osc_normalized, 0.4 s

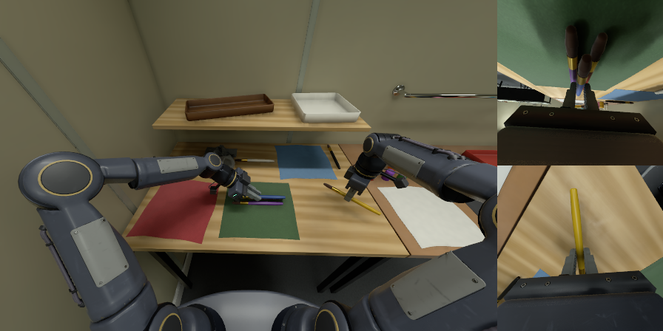R 427 -367 62, 0 0 -100, -72 69 0, 14. L 450 -34 37, -1 -73 -68, 100 -2 0, 14. Base. Head 0 42. Camera 56 -1 550, 74 0 -67, 0 -100 0

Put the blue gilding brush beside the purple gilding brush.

[-0.039, 0.141, 0.004, -0.004, -0.001, 0.203, 0.80, -0.002, 0.004, -0.024, 0.000, 0.000, 0.000, 0.80, 0.000, 0.000, 0.000, 0.000, 0.000]
